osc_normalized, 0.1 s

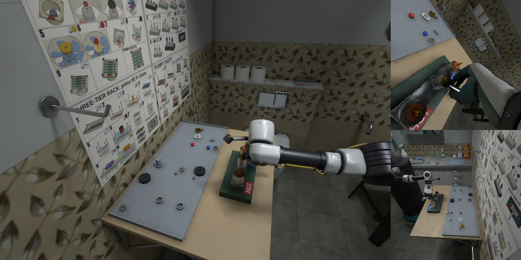R 398 -534 100, -14 1 -99, -1 -100 -1, 14, tips 16 32 125, 24 61 126, 6 61 125, -10 43 56, -22 42 51. Base. Camera 558 81 638, 9 -83 -55, -100 -8 -3

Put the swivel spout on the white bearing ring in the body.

[0.001, 0.000, 0.071, 0.000, 0.000, 0.000, 0.59, 0.001, -0.016, 0.001, 0.001, 0.016, 0.002, 0.001, 0.015, 0.002, 0.000, 0.000, 0.000, 0.000, 0.000, 0.000, 0.000, 0.000, 0.000]
